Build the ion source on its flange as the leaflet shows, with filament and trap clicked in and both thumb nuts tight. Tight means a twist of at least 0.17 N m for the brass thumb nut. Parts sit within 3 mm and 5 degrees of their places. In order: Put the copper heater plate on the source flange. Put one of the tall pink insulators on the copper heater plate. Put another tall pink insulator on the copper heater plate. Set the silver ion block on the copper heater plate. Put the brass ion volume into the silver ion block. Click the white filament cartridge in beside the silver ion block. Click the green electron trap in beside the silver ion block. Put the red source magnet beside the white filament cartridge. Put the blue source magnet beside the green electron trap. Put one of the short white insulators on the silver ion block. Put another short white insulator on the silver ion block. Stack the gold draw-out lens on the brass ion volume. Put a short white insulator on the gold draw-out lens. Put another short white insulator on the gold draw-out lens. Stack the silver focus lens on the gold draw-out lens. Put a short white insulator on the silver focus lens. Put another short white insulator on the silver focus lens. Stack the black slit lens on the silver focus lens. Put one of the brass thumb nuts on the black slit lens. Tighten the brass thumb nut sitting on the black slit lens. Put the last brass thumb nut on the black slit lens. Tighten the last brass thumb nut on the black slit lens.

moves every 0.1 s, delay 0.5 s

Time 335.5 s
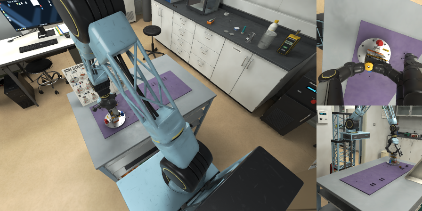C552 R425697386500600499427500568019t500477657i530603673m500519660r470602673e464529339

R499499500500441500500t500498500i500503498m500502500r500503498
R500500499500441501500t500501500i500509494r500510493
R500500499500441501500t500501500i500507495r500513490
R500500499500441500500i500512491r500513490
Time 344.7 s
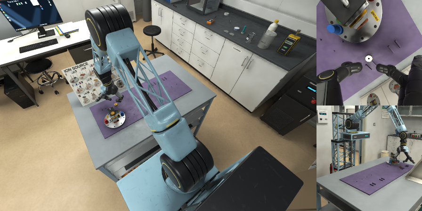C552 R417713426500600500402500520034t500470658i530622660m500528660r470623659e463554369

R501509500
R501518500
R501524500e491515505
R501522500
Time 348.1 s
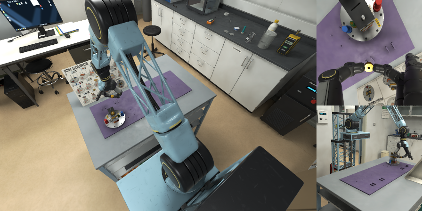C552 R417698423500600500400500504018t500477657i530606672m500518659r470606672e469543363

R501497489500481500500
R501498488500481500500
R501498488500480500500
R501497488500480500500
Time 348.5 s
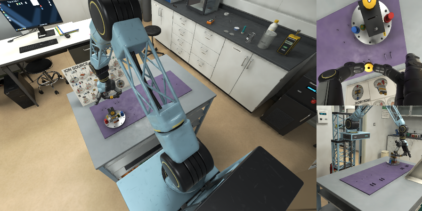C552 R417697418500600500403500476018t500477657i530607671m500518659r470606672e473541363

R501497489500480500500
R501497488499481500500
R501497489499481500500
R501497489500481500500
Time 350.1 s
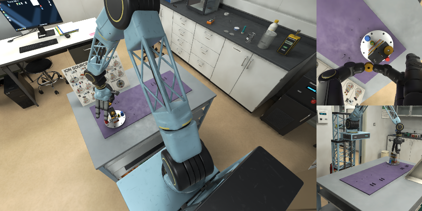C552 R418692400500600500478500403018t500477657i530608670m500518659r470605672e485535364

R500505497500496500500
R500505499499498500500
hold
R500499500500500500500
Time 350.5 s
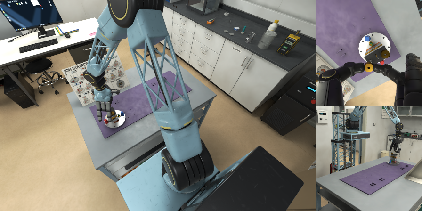C552 R418692397500600500497500400018t500477657i530608670m500518659r470605672e486534363

hold
hold
hold
hold
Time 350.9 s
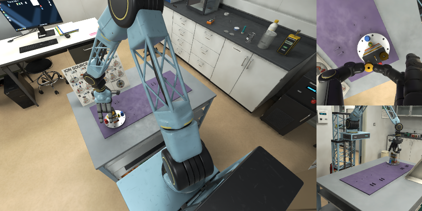C552 R419693395500600499502499400018t500477657i530608670m500518659r470605672e486535365

hold
hold
R502502501
R502504501
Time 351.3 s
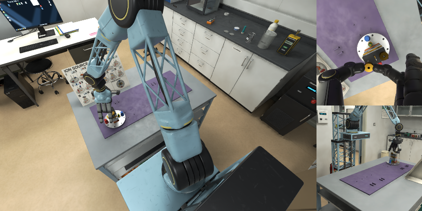C552 R418693395500600500502500400018t500477657i530608670m500518659r470605672e486535364

R501506500
R499505500
R499504500
R500503500
R500504500
R500505500
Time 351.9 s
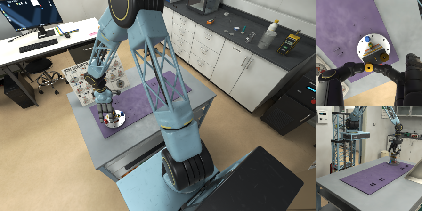C552 R419695396500600500502500400018t500477657i530608670m500518659r470605672e486536365

hold
hold
hold
hold
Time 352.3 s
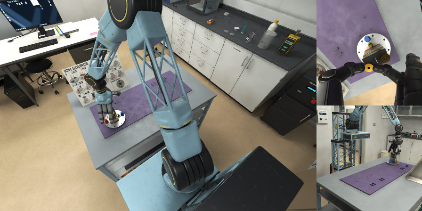C552 R419696396500600500502500400018t500477657i530608670m500518659r470605672e485537366

hold
R500500500500522500500t500504499m500492497e489496490
R500500500500544500500m500493497
R500500500501556500500t500503499m500494497
R500500501501556500500t500503499m500495498
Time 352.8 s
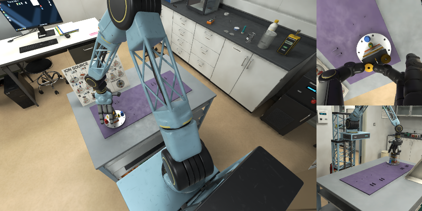C552 R419697396500600500502500400018t500477657i530608670m500518659r470605672e484537366

R501500501500557500500
R500500500500558500500i500501499r500503498
R501500500500559500500
R501500500500558500500i500499500
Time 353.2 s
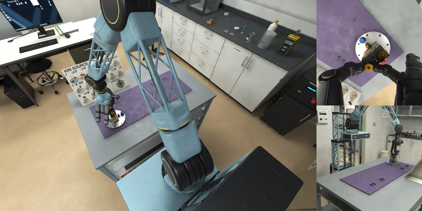C552 R419697396500600500455500411018t500477658i530608670m500518659r470605672e479535361

R501500500500558500500i500496502
R500500500500557499500r500502499
R500500499500541499500t500501500i500500501m500498499r500501500
R500500500500520500500t500499500i500503498m500501500
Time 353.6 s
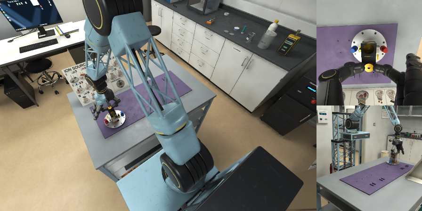C552 R419697396500600500404500471019t500477658i530608670m500519660r470606672e471534353

Rr500499501
Rt500499500
R499500499t500499500m500501500
Rt500497500m500502500
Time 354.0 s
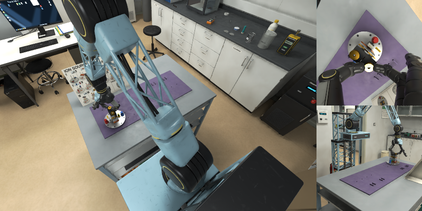C552 R419697396500600500410500544019t500477658i530605672m500519660r470607671e463534346

Rt500497500m500503500
Rm500502500
R501499501t500499500i500508495m500502500r500509494
R501499502500492500500t500501500i500512492r500513490
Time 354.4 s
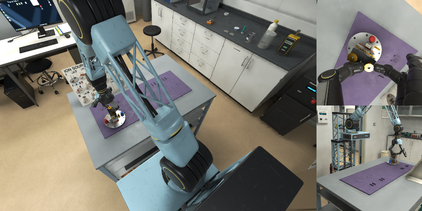C552 R419697396500600500412500548022t500475658i530608670m500521660r470606672e463534346

R501499501500470500500t500501500i500512491r500512491
R500500500500451500500i500508493r500509493
R500500500500442500500r500509493e517501517
R499500499500441500500i500505496
R499500499500441500500r500504496
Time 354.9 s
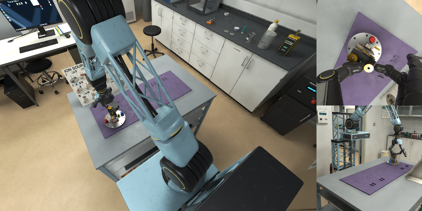C552 R419697396500600500412500547027t500473658i530613667m500524660r470611668e463533346

R500500499500442500500r500504496
R501500500500442500500r500505496
R500500499499442500500
R500501499499443500500
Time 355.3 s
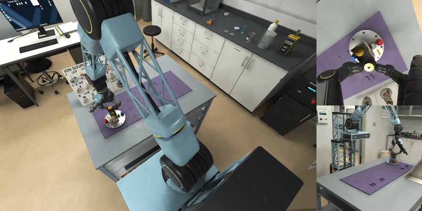C552 R418697396500600500402500482027t500474658i530620661m500524660r470621661e470534352

R501501500500450500500t500502500m500497500r500501499
R500500500500469501500t500501500m500499500
Rt500502499i500498501m500496498r500498502
Rt500504498i500495504m500494497r500494505
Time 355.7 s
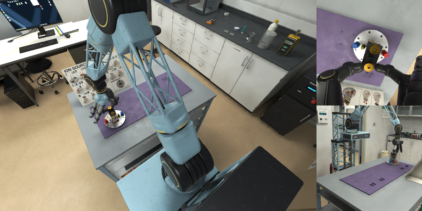C552 R418697396500600500447500415027t500474658i530624657m500524660r470623659e479535360

R500500500500509500500t500506498i500493506m500491496r500493506
R500500500500528500500t500505499i500492506m500494498r500493506
R500500500500546500500i500492506m500493498r500492506
R500499500500555500500t500505498i500492506m500493497r500492506
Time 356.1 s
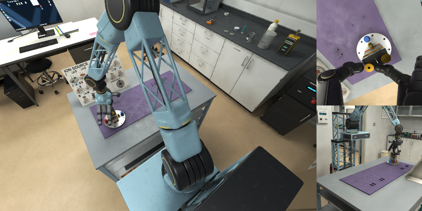C552 R418697396500600500502500400024t500475658i530624657m500523660r470625657e484537366

R500499500500557500500t500506498i500492505m500492497r500492506
R500500501500557500500i500492505r500492505
R500500501500558499500i500492505r500494504e476496477
R500500500500559499500i500492505m500492497r500497502
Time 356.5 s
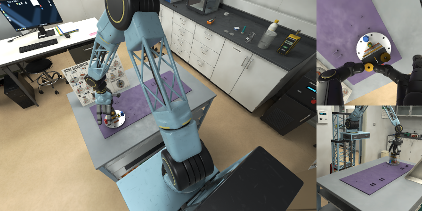C552 R418697396500600500469500405020t500476657i530615665m500520659r470616664e481536362

R500500499500559500500i500492504r500497502
R501500500501558500500r500498501
R501499500501554500500t500505498i500498501m500494498r500499500
R500500499500536499500t500501499i500502499m500497499r500502499
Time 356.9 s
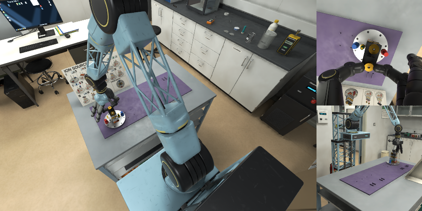C552 R418697396499600500415499448019t500477657i530606670m500520659r470607671e472534355

R500500499500511500500t500499500i500504499m500500499
R499500500500479500500i500503499
R499500499500455500500t500499500m500501500
R499500499500442500500t500499500m500501500
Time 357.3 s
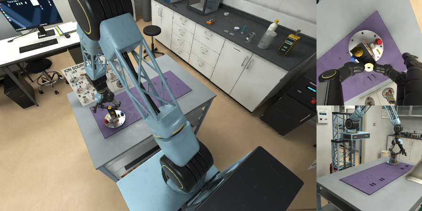C552 R418697396500600500404500528019t500477658i530598675m500520659r470604673e464533346

R500500500500440500500t500498500m500502500
R500500500500441500500
R500500500500441500500
R500500500500441500500i500501499m500501500r500501499e519504519
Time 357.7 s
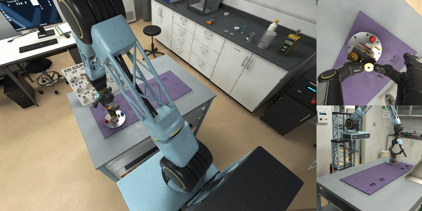C552 R418697396500600500405500530022t500475658i530602674m500520659r470606671e466533348

R501500499499442500500i500512492r500509493
R500500499499443500500i500515490m500501501r500512491
R501500500500446500500t500502500i500520485m500500501r500517487
R500500500500463501500t500505500i500514489m500496501
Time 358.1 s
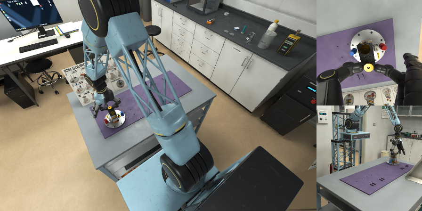C552 R418697396500600500414500450025t500474658i530601674m500522659r470606671e474534356

R500500499500483501500t500503499i500507494m500497499r500505495
R500500499500497500500t500500501i500503497m500499500r500502498
R500500499500504500500t500500499m500499500
R500500500500522500500t500502499i500499502m500495499r500502498
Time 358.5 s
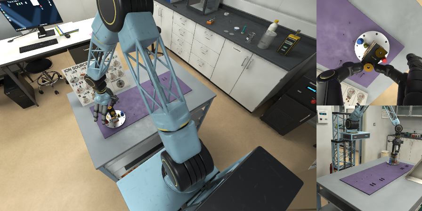C552 R418697396500600500478500402026t500473658i530613666m500523660r470615665e482537364

R500500500500542500500t500505497i500496504m500492496r500498502
R498500500500554500500t500506498i500493506m500491496r500493505
R499499501500556500500t500505498i500492506r500492506
R500499502500557500500t500506498i500492506m500492497r500492506
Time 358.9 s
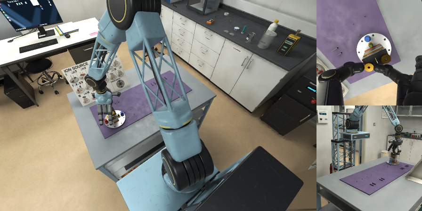C552 R419697395500600500502500400022t500475658i530624657m500521660r470621660e484537365

R500499502500558500500i500492506r500492505
R500500501500559499500i500492505r500492505
R501500501500558499500t500505498i500492505m500493497r500494504e476498477
R501500501500558499500t500504498i500492505r500493504
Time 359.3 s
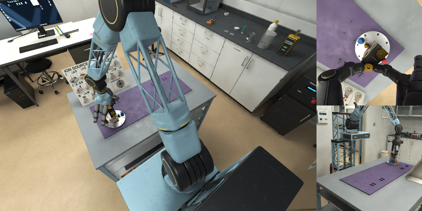C552 R418697396500600500439500421018t500476657i530618663m500518659r470615665e477535359

R501499501501558500500t500504499i500493504m500494498r500495503
R501499501500542500500t500502499i500499500m500497499r500499500
R501500501500520500500t500500499i500505497m500499500r500504498
Rt500499500m500500499
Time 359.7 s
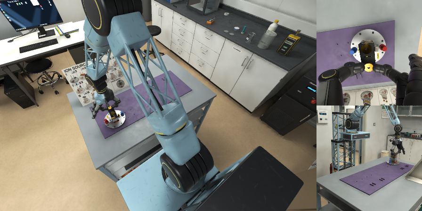C552 R418697396500600500400500491018t500477657i530608669m500518660r470606671e469534351

R501500500m500501500
Rt500499500
Rt500498500m500502500
Rt500497499m500503499
